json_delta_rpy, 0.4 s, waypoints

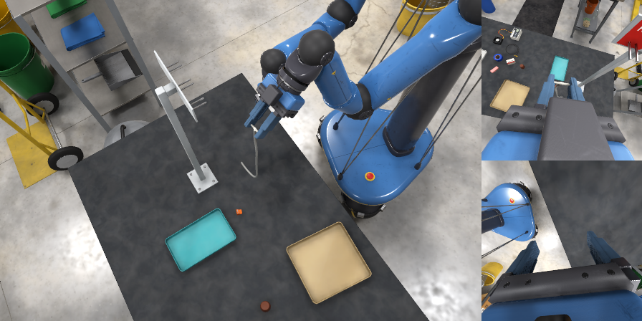R 527 50 981, 2 5 -100, 99 14 3, 94. L 638 309 1334, 70 28 -66, 38 -93 0, 29. Camera 707 766 2155, -2 -43 -90, -97 24 -10

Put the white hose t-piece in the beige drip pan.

{"right": {"position": {"x": -0.2, "y": -0.1, "z": 0.0}}, "left": {"position": {"x": -55.4, "y": 153.1, "z": -28.6}, "rotation": {"roll": -1.5, "pitch": 4.3, "yaw": 8.5}, "grip": 0.26}}
